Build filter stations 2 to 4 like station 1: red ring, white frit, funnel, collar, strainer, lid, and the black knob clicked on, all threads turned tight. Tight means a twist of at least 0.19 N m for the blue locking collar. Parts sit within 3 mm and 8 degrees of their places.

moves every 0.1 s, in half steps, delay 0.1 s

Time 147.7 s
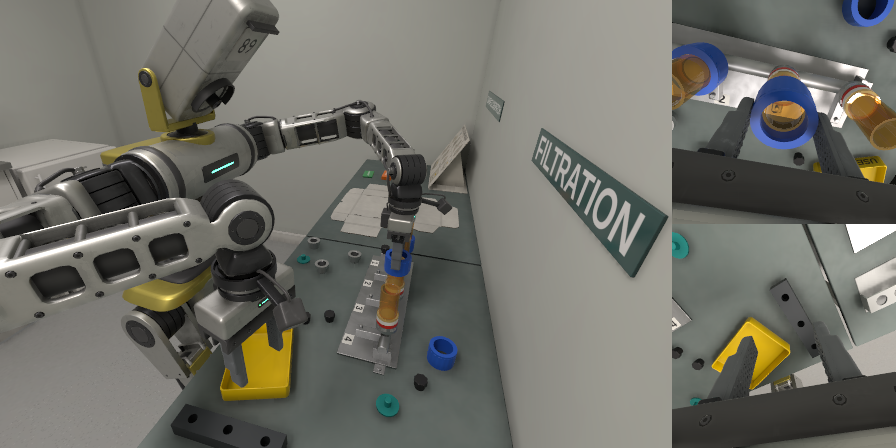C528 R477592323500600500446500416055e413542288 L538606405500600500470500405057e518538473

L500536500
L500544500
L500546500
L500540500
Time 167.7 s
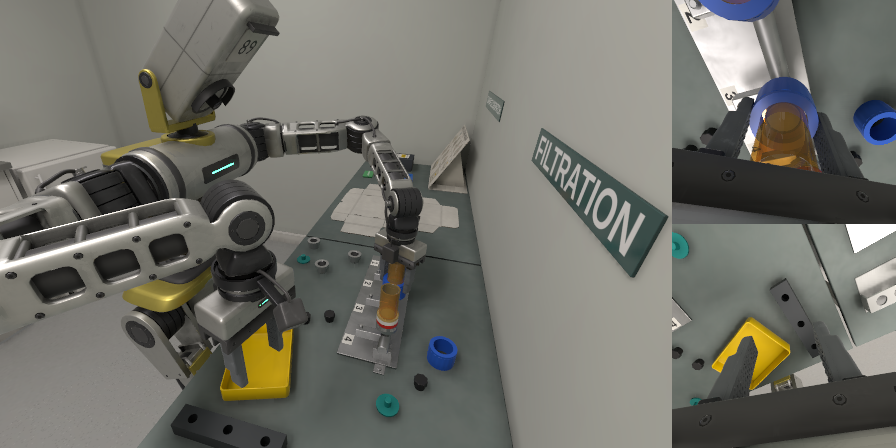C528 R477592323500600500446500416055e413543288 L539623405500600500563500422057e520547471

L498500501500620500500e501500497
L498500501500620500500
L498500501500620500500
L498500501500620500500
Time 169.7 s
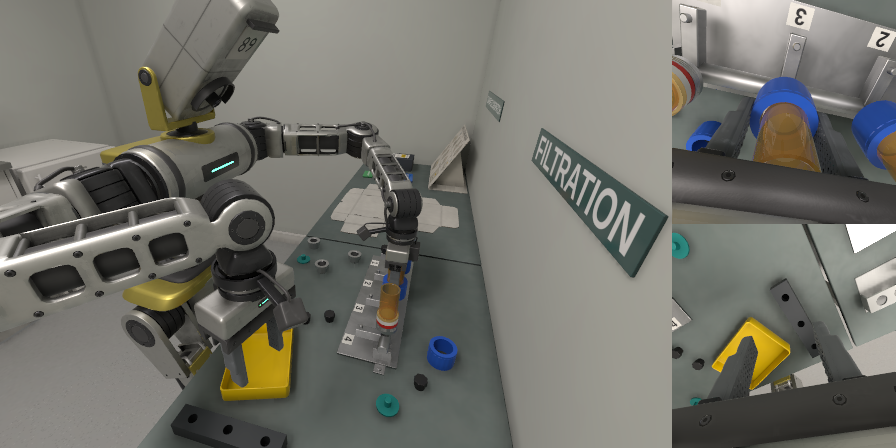C528 R477592323500600500446500416055e413542288 L539624404500600500534500594057e520551472

L498500501500548500500
L498500501500550500500
L498500501500550500500
L502500499500550500500
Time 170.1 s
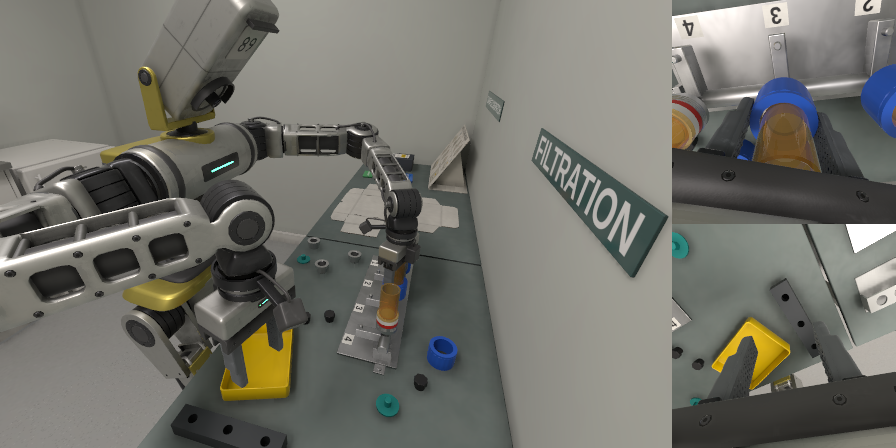C528 R476592323500600500446500416055e413542288 L538624405500600500566500575058e520552472

L500500500500544500500
L500500500500528500504
hold
hold
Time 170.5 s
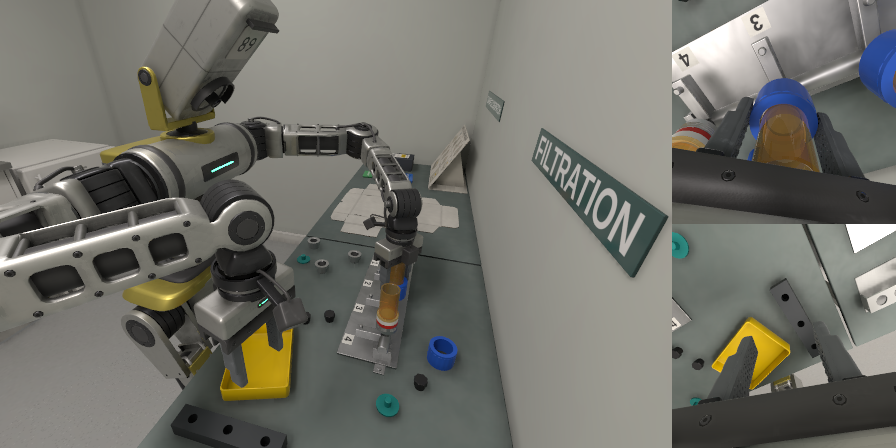C528 R477592323500600500446500416055e413542288 L538624405500600500582500558058e520552472

hold
hold
L499500498500504500512
hold
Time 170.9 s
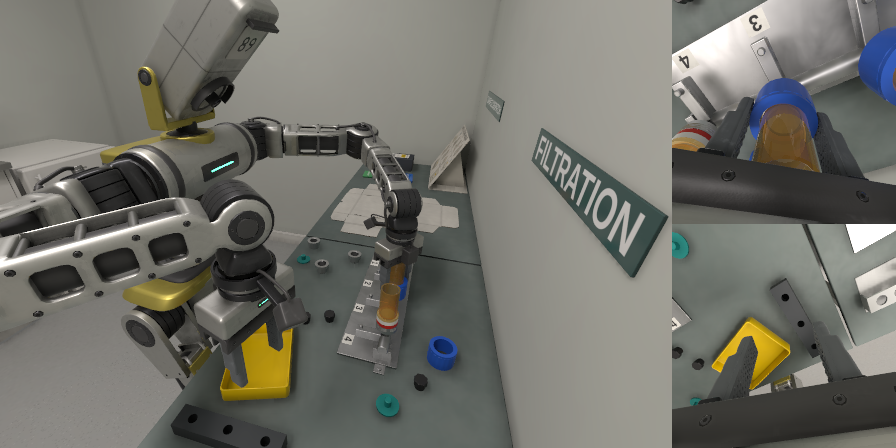C528 R477592323500600500446500416055e413542288 L538624405500600500582500557069e520552472

hold
hold
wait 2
L502478499500498500500
L505456497500492500500
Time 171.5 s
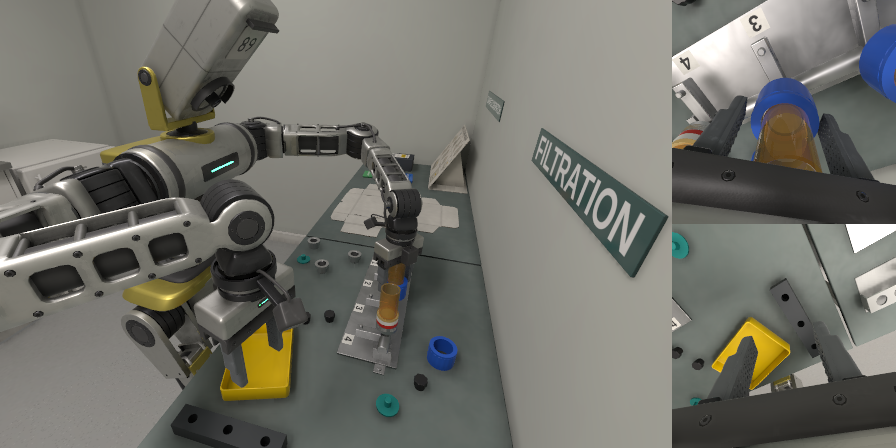C528 R477592323500600500446500416055e413542288 L538624405500600500583500556069e520551472

L512446489501474502500
L521454479504456503500
L528472468506438506500
L534488463504426507500
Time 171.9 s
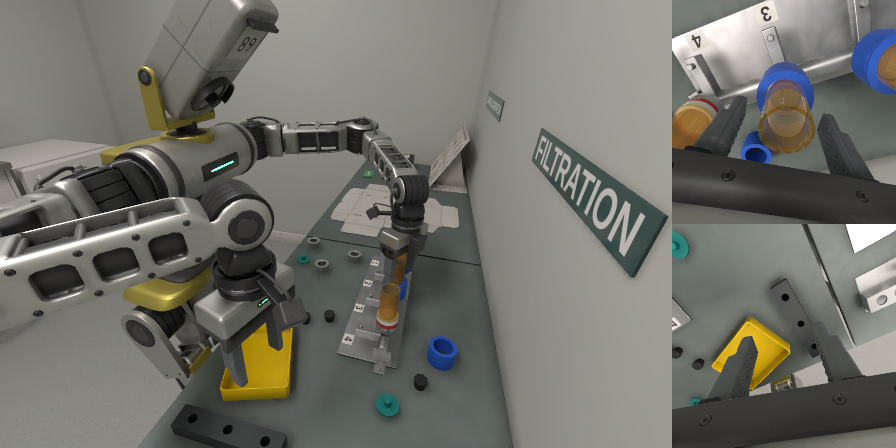C528 R476592323500600500446500416055e413542288 L541614402499600501572500570069e520548470

L535500460504420507500
L535506460504418507505
L532508459502416508500
L531510460499416507500
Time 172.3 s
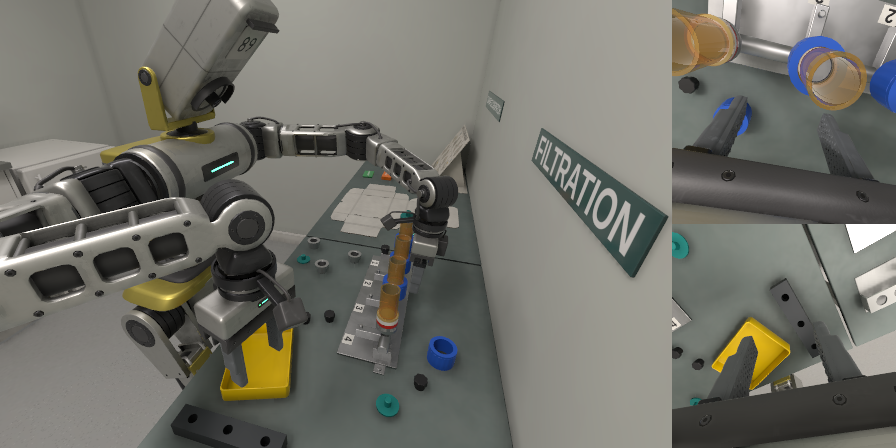C528 R477592323500600500446500416055e413542288 L548613394492600502522500597069e519549457

L529508461499414507500
L528508464497414506500
L526508465497412506500
L525508466497412506500
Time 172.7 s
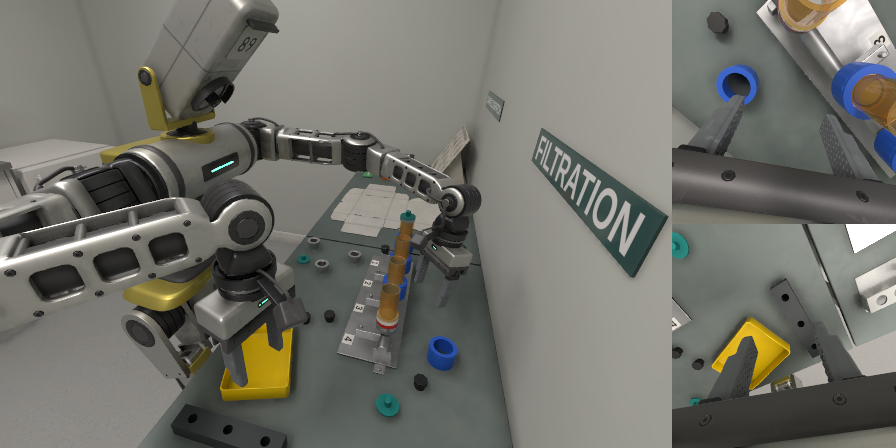C528 R477592323500600500446500416055e413542288 L555615385487599493453500588074e516554443

L520508466494412506500
L519508469493412504500
L517508472492410502500
L513508474492410502500e510494522
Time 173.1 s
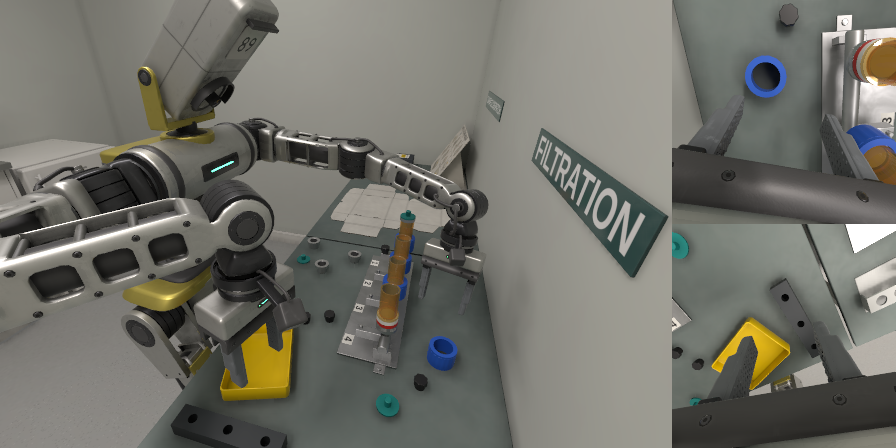C528 R477592323500600500446500416055e413542288 L559617379490598483413500549074e514555440

L511508478491408500500e512488530
L509508479490408499500e509482529
L506508483490408499500e507482521
L504510486490408499500
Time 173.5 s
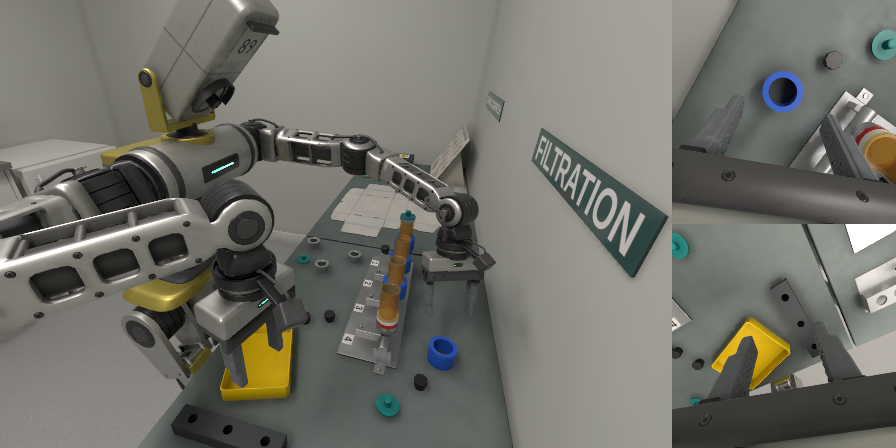C528 R477592323500600500446500416055e413542288 L562619374505597475401501485074e516553445

L501516490491410496500
L501526493493418495500
L497542495495436496500
L500554496498456496500
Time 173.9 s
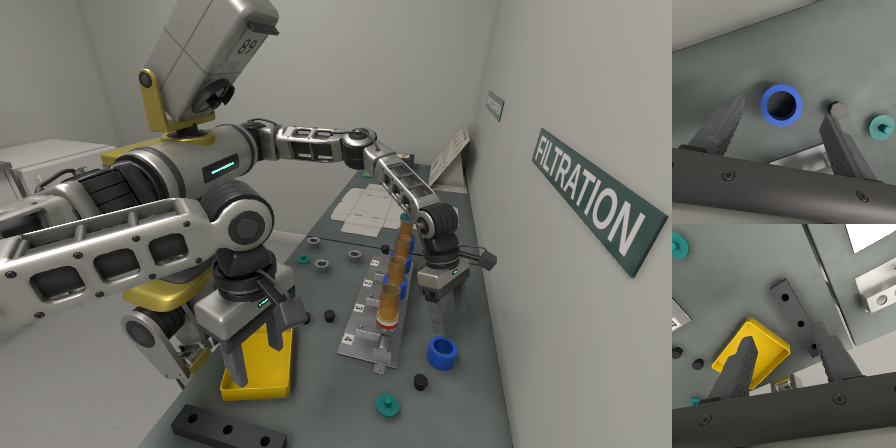C528 R476592323500600500446500416055e413543288 L562622372523595477430500429074e516550445

L499550498499476498500
L500536500
L501518502
L500506500500500500500
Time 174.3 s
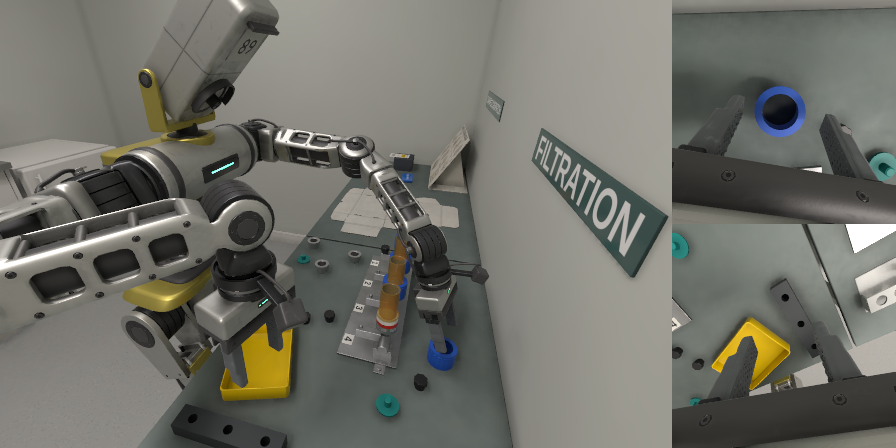C528 R477592323500600500446500416055e413543288 L562632371529594482446501416074e515555441

hold
hold
L500514500
L500528500
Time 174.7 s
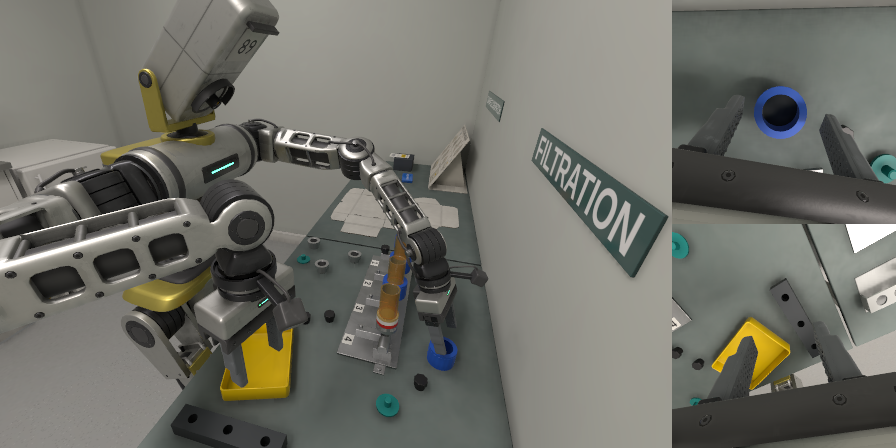C528 R477592323500600500446500416055e413543288 L562633371529594482446501416074e515555441

L498538501
L500536500
L501530502
L501520502
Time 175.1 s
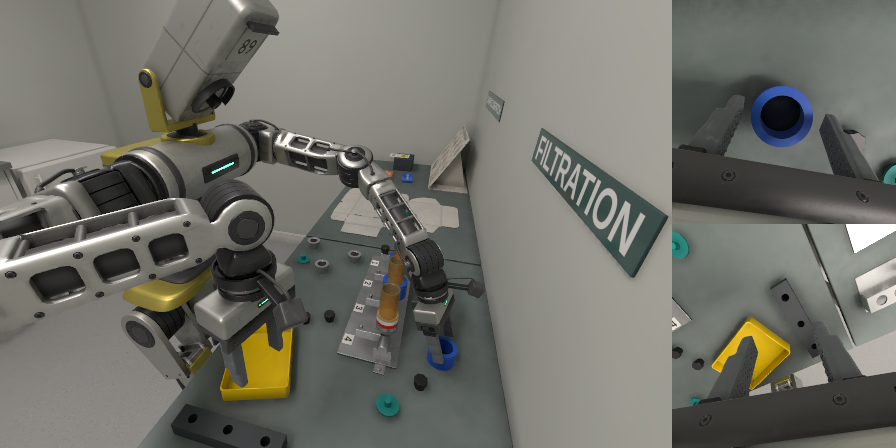C528 R477592323500600500446500416055e413543288 L562640371529594482446501416074e514560440

L500510500
hold
L500502500
L500502500500500500478
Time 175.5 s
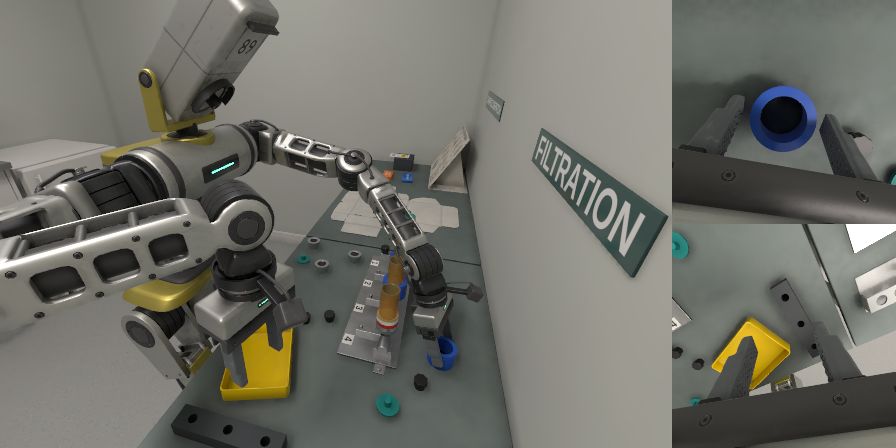C528 R477592323500600500446500416055e413543288 L562642371529594482446501416074e513562439

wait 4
L500500500500500500494
hold
hold
L500480500
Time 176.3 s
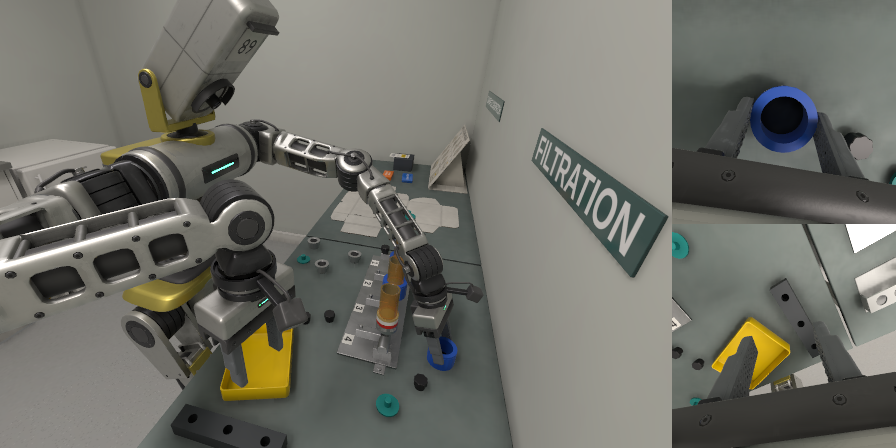C528 R477592323500600500446500416055e413543288 L562643371529594482446501416058e513562439

L500456500
L498428501
L495410503
L492396502
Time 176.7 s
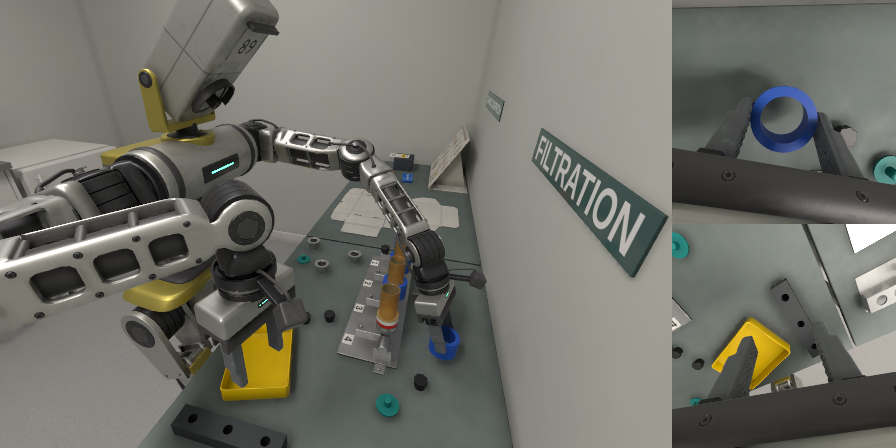C528 R477592323500600500446500416055e413543288 L562632372529594482446501416058e515556441

L486394503
L477394504
L464396506e497426527
L449404512e493426533
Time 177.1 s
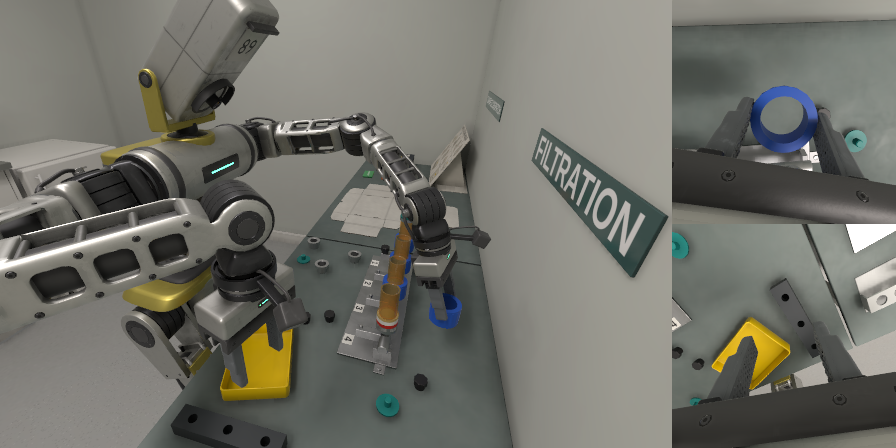C528 R477592323500600500446500416055e413543288 L558609372529594482446501416058e516542447

L433416514e490430535
L418440518e489440534
L412460519
L420484517
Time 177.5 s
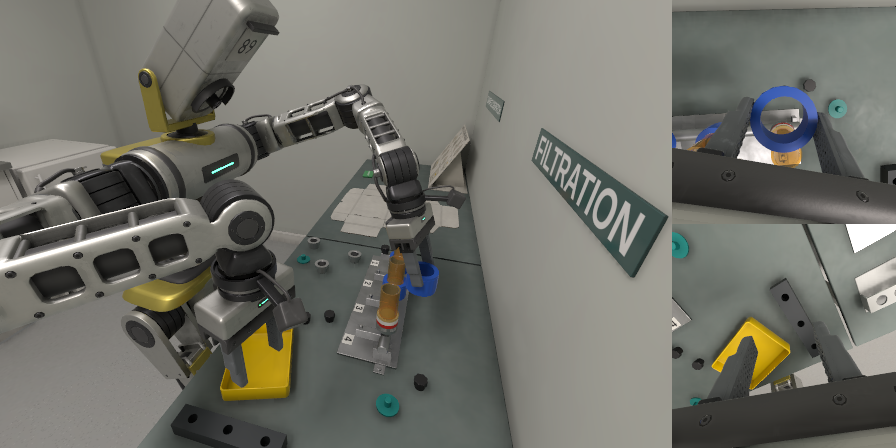C528 R477592323500600500446500416055e413543288 L543593375530594482446501416058e514527454

L439498513
L463514507
L483520502
L494516501
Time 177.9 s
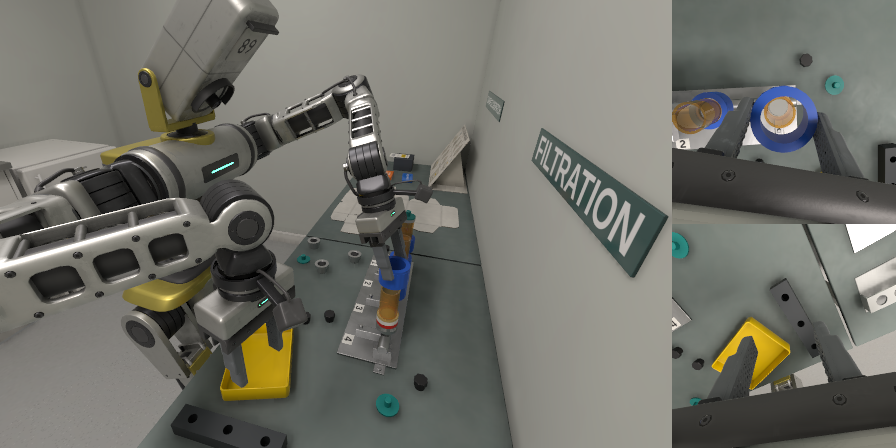C528 R476592323500600500446500416055e413542288 L531593378529594482446501416058e513522457

hold
hold
hold
L503514501
L501528502
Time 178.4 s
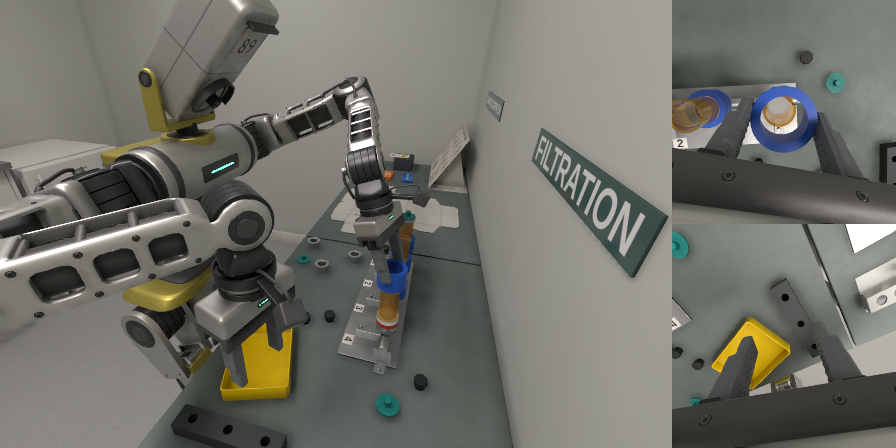C528 R477592323500600500446500416055e413542288 L531595378529594482446501416058e513523457

L501538502
L500540500498500501500
L500538500
L498534501
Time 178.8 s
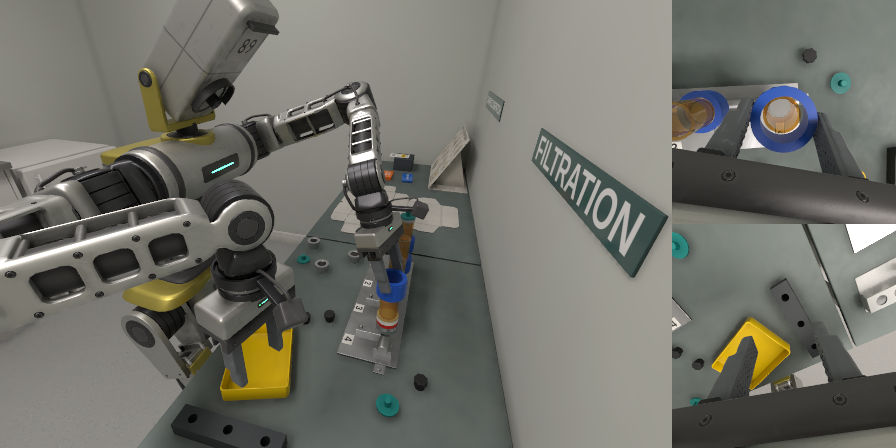C528 R477592323500600500446500416055e413542288 L531602378529594482446500416058e514526456

L498530501
L500528500
L500536500
L500544500e501516486
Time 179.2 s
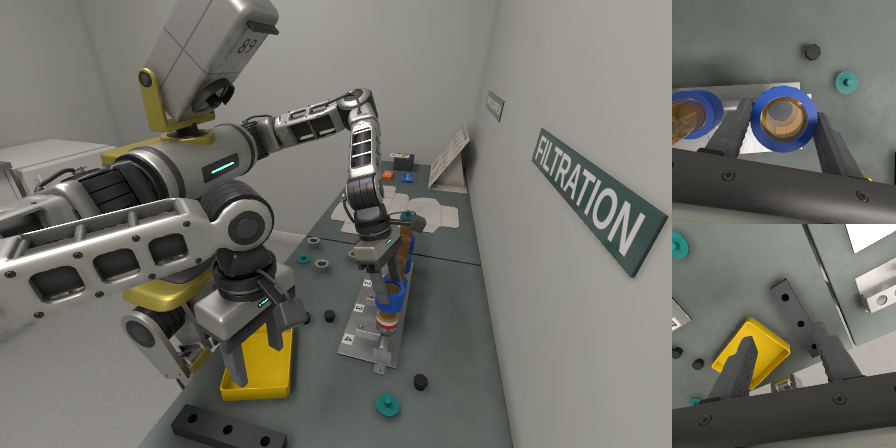C528 R477592323500600500446500416055e413542288 L531609378529594481446500416058e515529455

L500546500
L500540500
L500532500
L500522500
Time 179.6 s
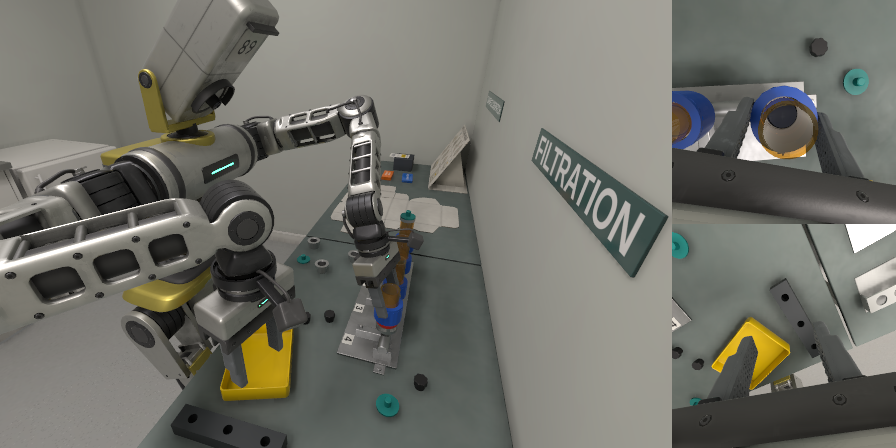C528 R476592323500600500446500416055e413543288 L531618378529594481446500416058e516533453

L500512500
hold
hold
L499502503500500500512
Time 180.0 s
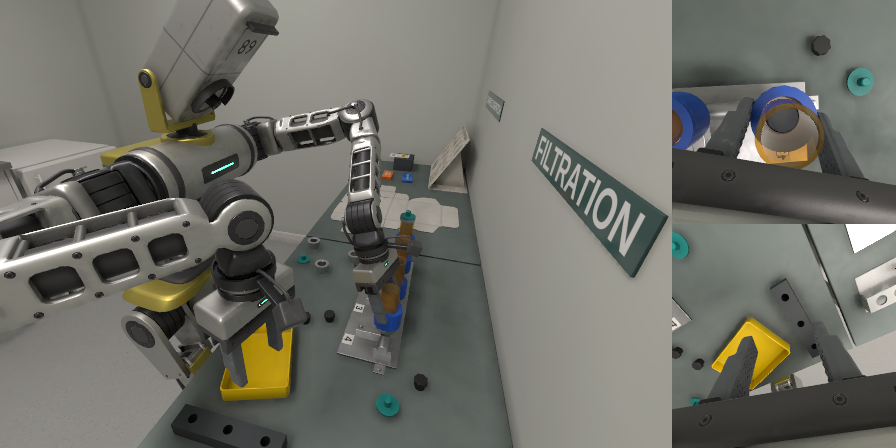C528 R476592323500600500446500416055e413543288 L531621378529594481446500416058e516535452

hold
L500500500
hold
L500500500501494502500
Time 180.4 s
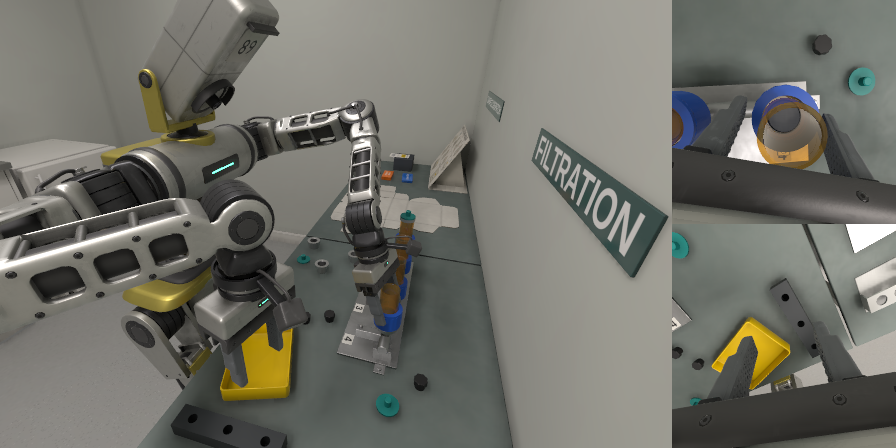C528 R477592323500600500446500416055e413543288 L531621378529594481446500416070e516535452

L501502502505464509500
L500502504507434517500
L499502503505420522500
L497502504505416525500
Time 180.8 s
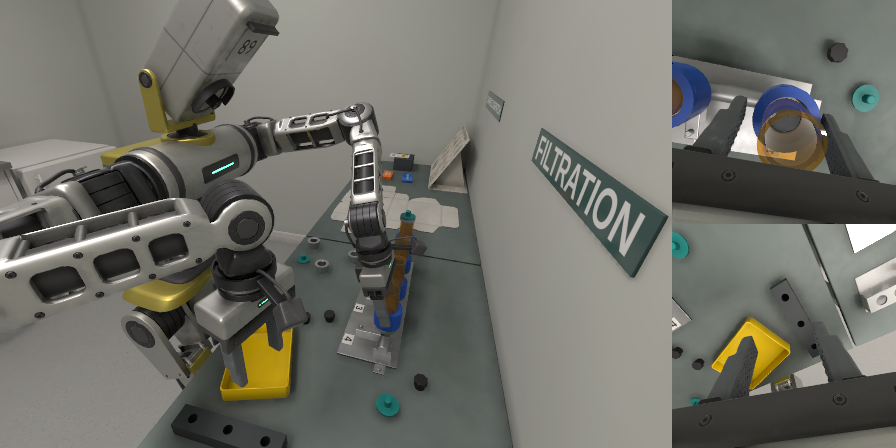C528 R476592323500600500446500416055e413543288 L531621379525597493475500403070e515536448

L496500502500416525500
L496500502496416523500
L497500499494416522500e501510497
L498502496491422521482
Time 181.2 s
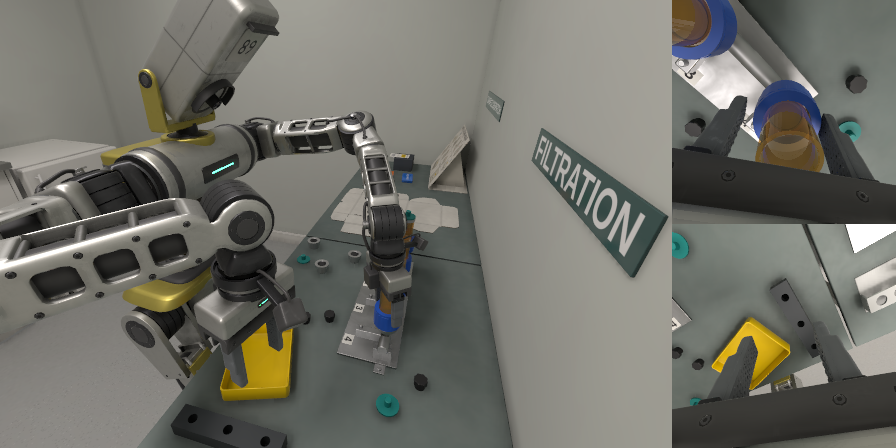C528 R477592323500600500446500416055e413543288 L530621379508600503537500407070e515541444

L501500497493450513500
hold
L499500503
L499500503500506500500
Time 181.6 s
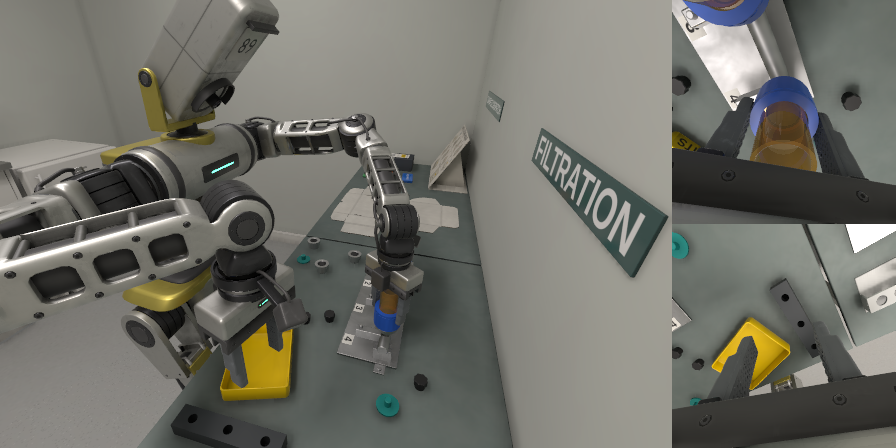C528 R477592323500600500446500416055e413542288 L530621378500600500562500421058e515542445

L499502503500548500500
L499502503500594500500
L499502503500620500500
L499502503500626500500
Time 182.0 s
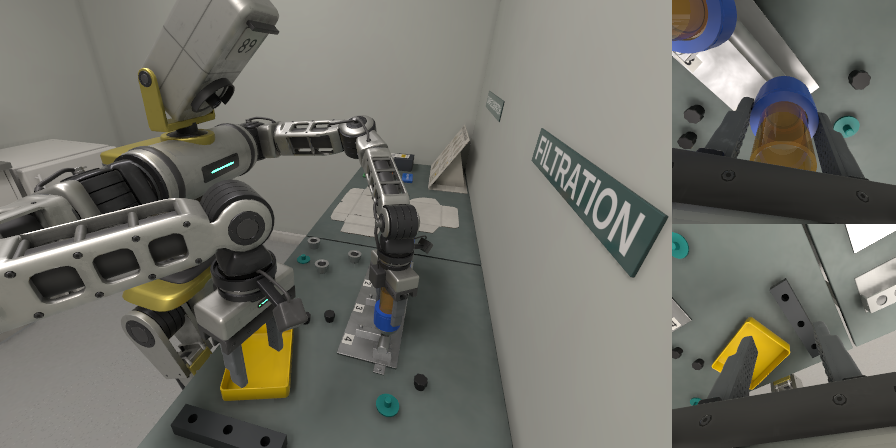C528 R477592323500600500446500416055e413542288 L530621378500600500523500403058e516543445

L499502503500626500500
L499502503500624500500
L499502503500626500500
L499502503500626500500
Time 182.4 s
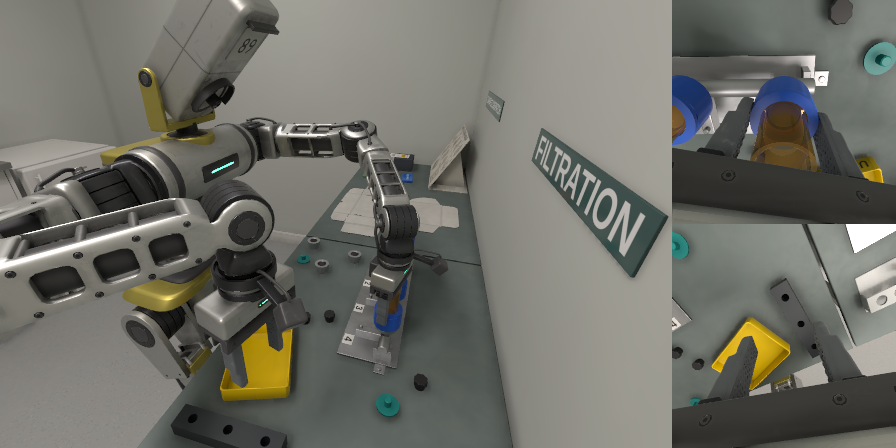C528 R477592323500600500446500416055e413542288 L530622378500600500439500421058e516546446

L499502503500626500500
L498502501500626500500
L498502501500626500500e500502504
L498502501500626500500
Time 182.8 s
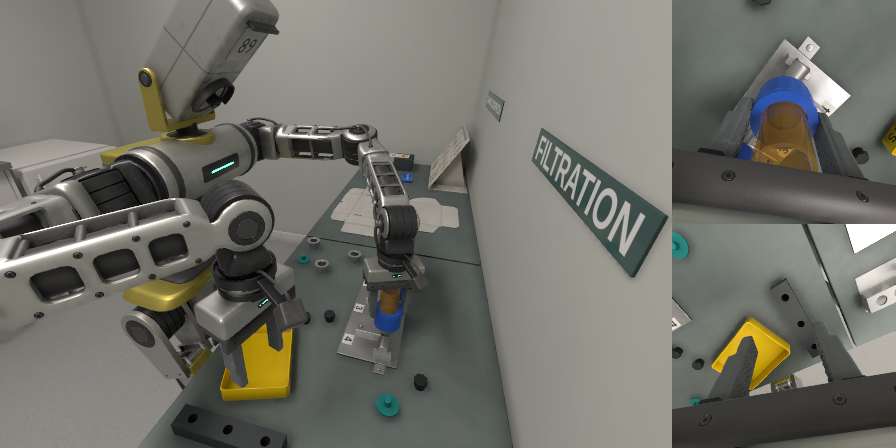C528 R477592323500600500446500416055e413543288 L531622378500600500400500509058e517548447

L498502501500626500500
L498502501500626500500
L498502501500626500500
L498502501500626500500
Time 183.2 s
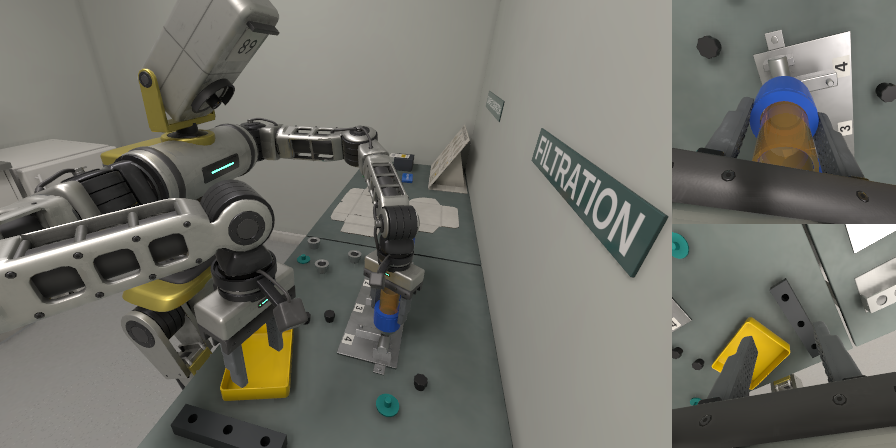C528 R477592323500600500446500416055e413543288 L531622378500600500435500576058e517549447

L498502501500626500500
L496502502500626500500
L496502502500626500500
L496502502500626500500
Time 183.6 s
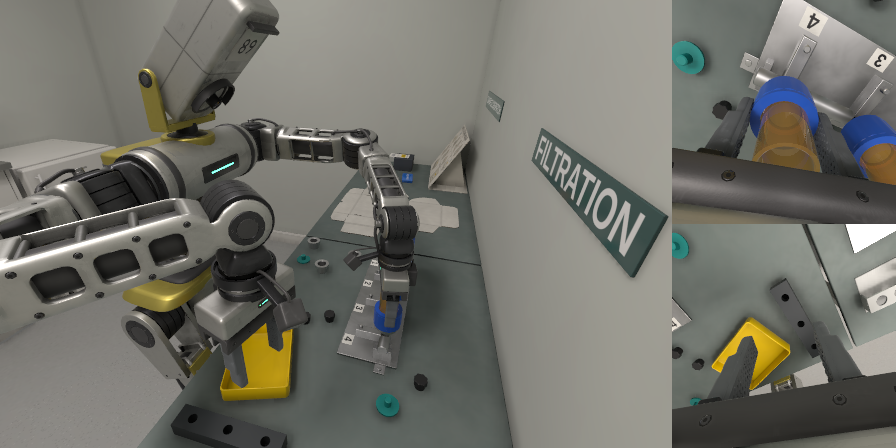C528 R477592323500600500446500416055e413543288 L531622378500600500519500598058e517551448

L496502502500626500500
L497502504500618500500
L497502504500576500500
L497500504501532502500
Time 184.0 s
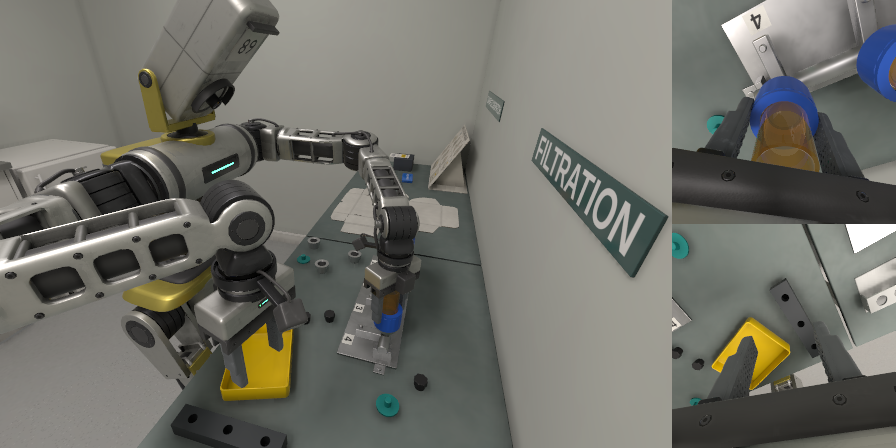C528 R477592323500600500446500416055e413543288 L531622378500600499585500552058e517552448

hold
hold
L500500500500500500500
hold
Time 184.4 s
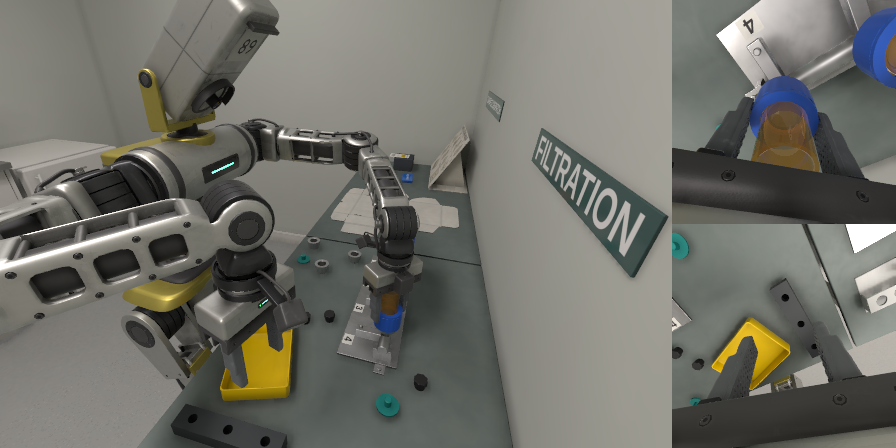C528 R477592323500600500446500416055e413543288 L531622378500600500588500547058e517553448

hold
hold
L500500500500500500510
L500500500500500500508
L500500500500498500500
